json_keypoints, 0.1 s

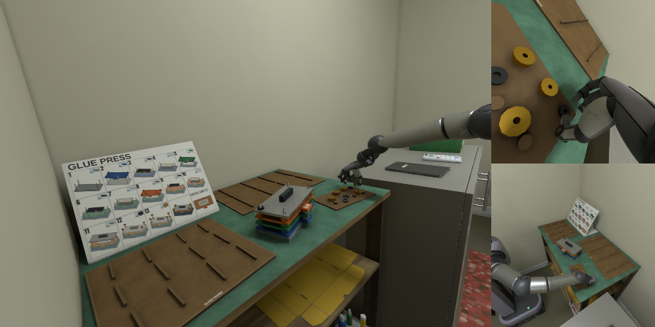R 582 -431 18, 0 0 -100, 100 0 0, 18, tips 14 18 91, 14 61 92, 5 36 62, -8 34 55. Base. Camera 155 427 366, 77 -59 -24, -62 -78 -10
{"arm": {"points": [582.5, -431.1, 138.4, 563.3, -431.2, 18.5, 600.8, -431.3, 18.3], "thumb": [14.1, 18.4, 90.5], "index": [13.7, 60.6, 91.7], "middle": [5.0, 36.5, 62.3], "ring": [-8.3, 33.8, 55.4]}, "base": [0.0, 0.0, 0.000]}

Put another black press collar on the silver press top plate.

{"arm": {"points": [583.0, -431.0, 126.3, 563.9, -431.0, 6.3, 601.5, -431.1, 6.2], "thumb": [14.2, 18.4, 90.5], "index": [13.6, 60.6, 91.7], "middle": [5.1, 36.6, 61.9], "ring": [-8.3, 33.8, 55.5]}, "base": [0.1, 0.0, 0.000]}
